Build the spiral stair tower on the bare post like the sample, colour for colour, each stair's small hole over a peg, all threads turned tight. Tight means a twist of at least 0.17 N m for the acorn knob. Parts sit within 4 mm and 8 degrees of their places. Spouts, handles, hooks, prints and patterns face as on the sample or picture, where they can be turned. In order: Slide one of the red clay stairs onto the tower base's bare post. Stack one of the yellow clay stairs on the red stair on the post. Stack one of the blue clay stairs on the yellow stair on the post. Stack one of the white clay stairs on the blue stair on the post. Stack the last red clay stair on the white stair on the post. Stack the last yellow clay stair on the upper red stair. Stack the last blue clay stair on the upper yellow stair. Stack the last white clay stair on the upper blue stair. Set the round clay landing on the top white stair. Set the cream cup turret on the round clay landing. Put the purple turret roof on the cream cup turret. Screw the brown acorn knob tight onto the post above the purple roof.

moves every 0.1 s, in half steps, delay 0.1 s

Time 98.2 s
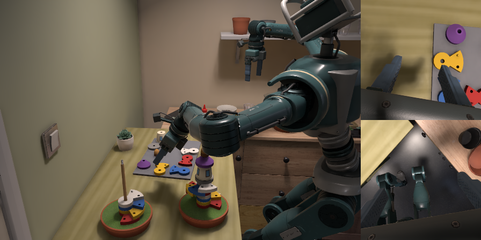C522 R583587593501600500560500580110e651543623 L480632491452586519537501593059e520571409

L527512553499538498500e484498521
L528512552499540498500e482500523
L528512552499540498500e482500523
L528514549499538498500e482500525
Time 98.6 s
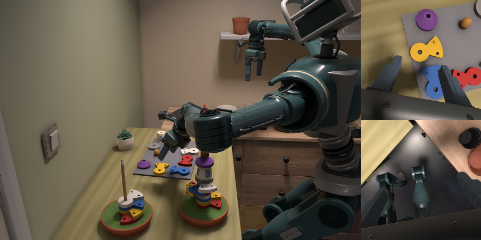C522 R583587593501600500560500580110e651544623 L486635503460586531562500578059e516571414

L528514549499538498500e480500530
L527512548500540500500e482498528
L527512548500540500500
L526512546499538498500
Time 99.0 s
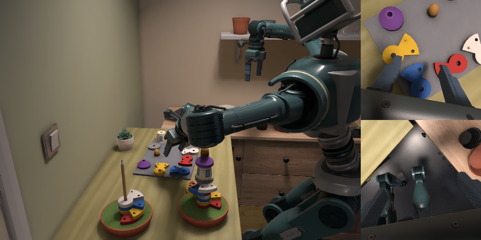C522 R583587593501600500560500580110e651544623 L492638514471587540582501557059e512570420

L527512545499538498500
L526510543499538498500
L526510541499540498500
L525510536500540500500
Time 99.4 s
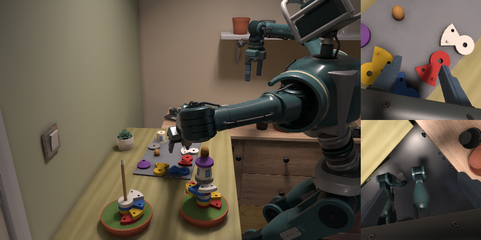C522 R583587593501600500560500580110e651544623 L497640524484587546595500532059e509571427

L526510533500540500500
L523508528500538500500
L522508523498538501500
L519506513498536501500e493496519
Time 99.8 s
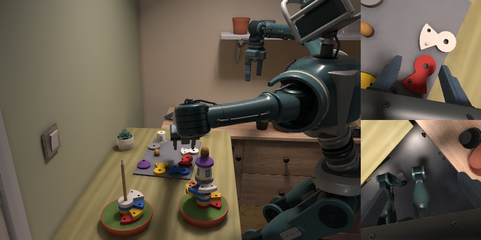C522 R583587593501600500560500580110e651544623 L503642531499588548600500503059e506571434

L515504506500530500500
L510500499500522500500
L505500496500514500500
L502500496
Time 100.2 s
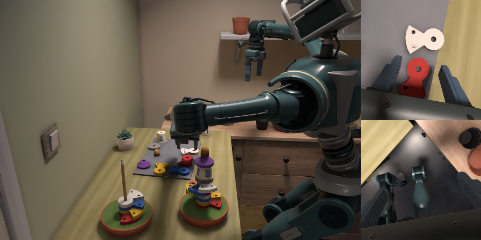C522 R583587593501600500560500580110e651544623 L506643533509588546598500481059e505571436

hold
hold
hold
L500510500
L498518501
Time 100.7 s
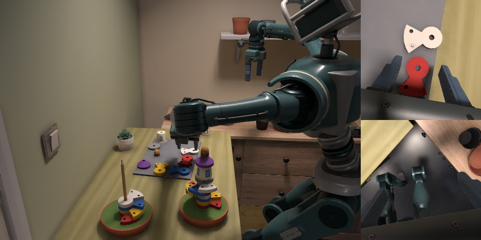C522 R583587593501600500560500580110e651544623 L506643532510588546598500478059e505571436

L498530501497498500500
L498536501
L498536501
L500528500
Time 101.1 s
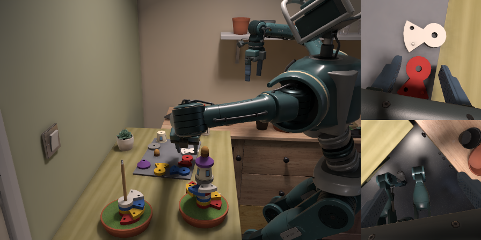C522 R583587593501600500560500580110e651544623 L506649532510589545598500479059e505573438

L500520500
L500514500
L500508500
L500502500
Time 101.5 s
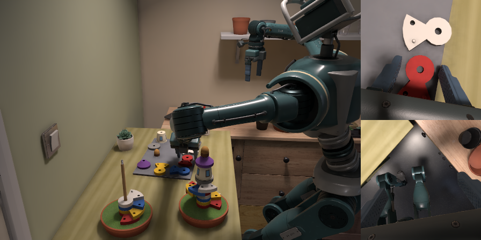C522 R583587593501600500560500580110e651544623 L506654532510589545598500479059e504575439

hold
L500498500500500500475
hold
L500500500
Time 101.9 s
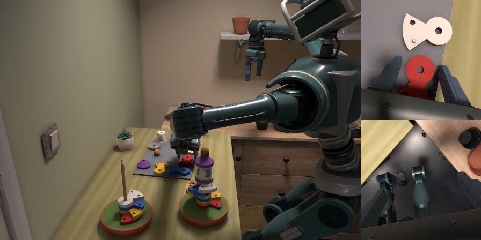C522 R583587593501600500560500580110e651544623 L506654532510589545598500479054e504576439

hold
hold
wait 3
L500488500500496500500
L499472498500488500500
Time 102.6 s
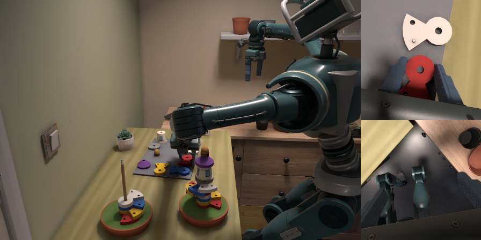C522 R583587593501600500560500580110e651544623 L506654532510589545598500479043e504576439

L495448491500478500500
L490434482500472500500e509470467
L482430476500466500500e513468460
L478434471500462500500e515474459
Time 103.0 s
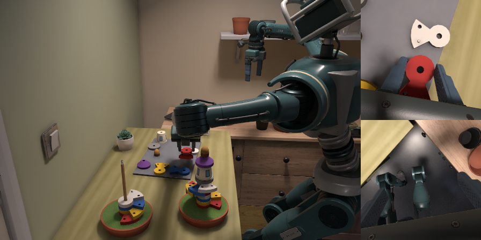C522 R583587593501600500560500580110e651544623 L504643530502589546600500496043e506571434

L476438468500460500500e516480460
L472444464500460500500
L471450462500462500500
L469454460500462500500
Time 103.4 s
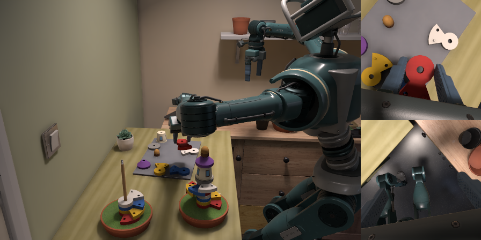C522 R583587593501600500560500580110e651543624 L499630522488588545597500525043e509567426

L469454460500460500500
L470460458499460498500
L471462459499462498500
L470464458498462501500
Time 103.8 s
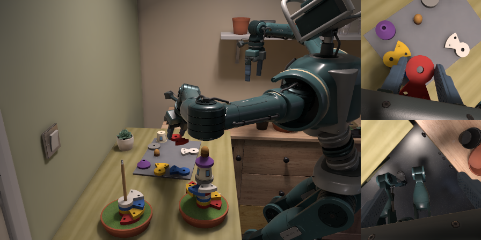C522 R583587593501600500560500580110e651543624 L493621514476589540585500552043e513565418

L468466456498462501500
L468470456500462500500
L468472456500460500500
L471474456500460500500
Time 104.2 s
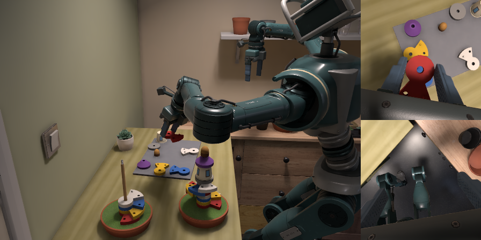C522 R583587593501600500560500580110e651543624 L485613503464588530564500577043e517565413

L473474455500460500500
L473476455498462501500
L471478456498462501500
L471480456500462500500
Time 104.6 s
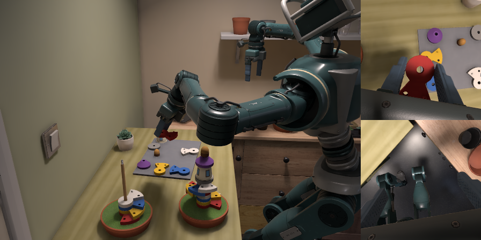C522 R583587593501600500560500580110e651543624 L480608494458588520543500590043e519565411

L474480457500460500500
L475482455500460500500
L477484457499460498500
L477486457499462498500
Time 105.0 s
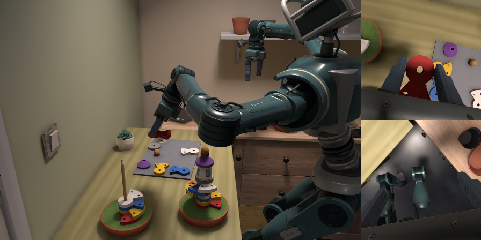C522 R583587593501600500560500580110e651543624 L474604484454589505511500599043e520564409

L477486457498462501500
L478486456498460501500
L481488459500460500500
L482490460500462500500
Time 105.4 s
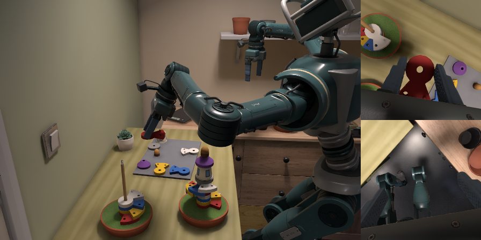C522 R583587593501600500560500580110e651543624 L470601476454588493486500599043e520564409

L482492460500462500500
L482492460500462500500
L483494462500460500500
L485496463500460500500e498490507
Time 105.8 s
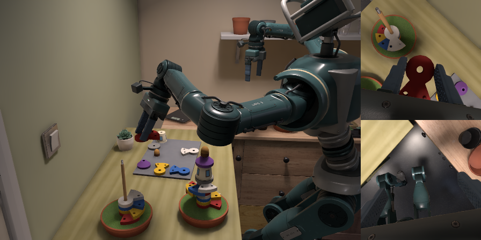C522 R583587593501600500560500580110e651543624 L467600467458589481459500591043e519564410

L489496465500462500500
L489494465498462501500
L491496468500462500500
L493500470500460500500
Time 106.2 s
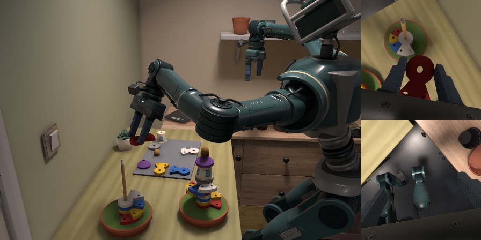C522 R583587593501600500560500580110e651544623 L464599459465588469434500575043e519563411

L495500473500460500500
L498500476500462500500
L500500482500466500500
L503500487500470500500
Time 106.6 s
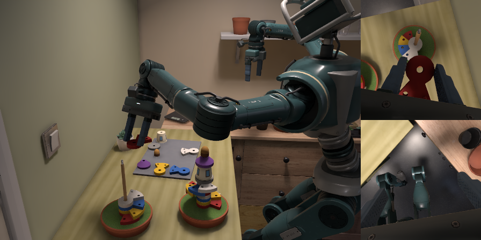C522 R583587593501600500560500580110e651544623 L464599454475589461416500554043e517562413

L502500493500478500500
L503498497500488500500
hold
L500500500500498500500
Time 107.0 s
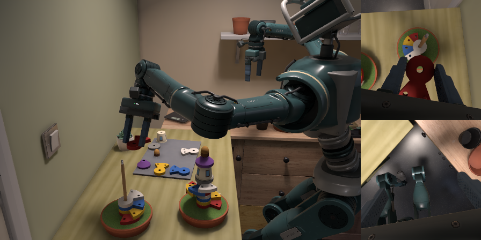C522 R583587593501600500560500580110e651544623 L464599452481589458409500541043e516562415

hold
hold
L494500490
L488500476
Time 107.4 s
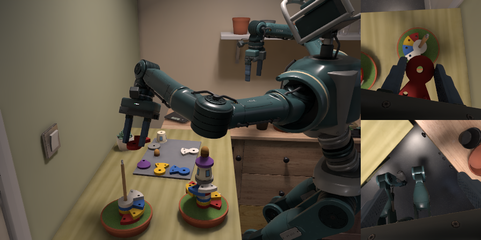C522 R583587593501600500560500580110e651544623 L464599452481589458409500541043e516562415

L479502460
L474504451
L473506449
L477510457
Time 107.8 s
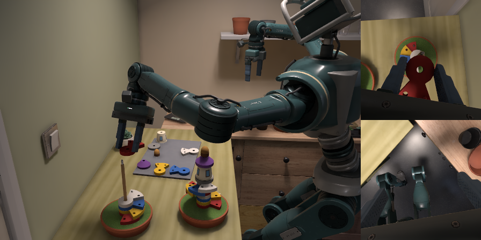C522 R583587593501600500560500580110e651544623 L459600443481589458409500541043e518563412

L484516474
L494520490
L499522498
L500526500
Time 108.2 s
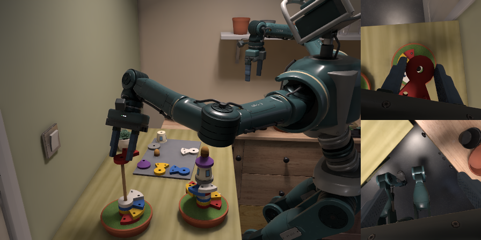C522 R583587593501600500560500580110e651544623 L457603438481589458409500541043e519565410

L500534500500498500500
L500542500500494500500
L500550500500486500500
L501552502500476500500e490500513
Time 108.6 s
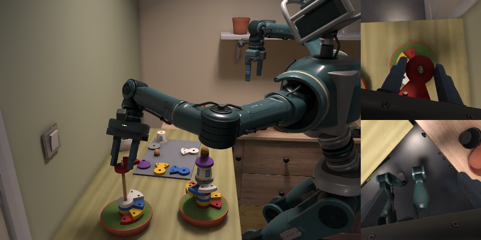C522 R583587593501600500560500580110e651544623 L457611438482588457407500538043e520566410

L503550500500470500500e487494519
L503548500501466502500e482496523
L502548499501466502500e482504523
L502548499500468500500e484508521
